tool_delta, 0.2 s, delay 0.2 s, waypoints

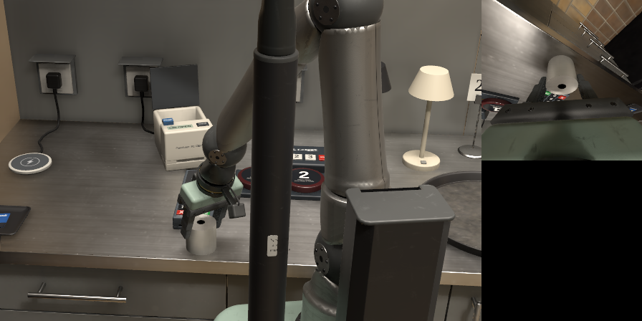R -67 741 1157, -21 93 29, -82 0 -57, 59. Base. Camera 790, 1 46 89, 100 -1 0

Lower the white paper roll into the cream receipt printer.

R467490467500499501490 B500500500
